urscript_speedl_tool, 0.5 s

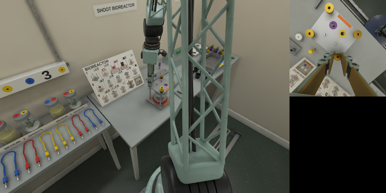R 40 550 718, 0 100 0, -21 0 -98, 25. Base. Camera 738, 0 69 72, 100 0 0

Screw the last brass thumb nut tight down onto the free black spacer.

speedl(in_tool([0.000, 0.000, 0.000, -0.01, 0.00, 1.51]), a=5)
rq_move(222)
set_base([0.000, 0.000, 0.000])
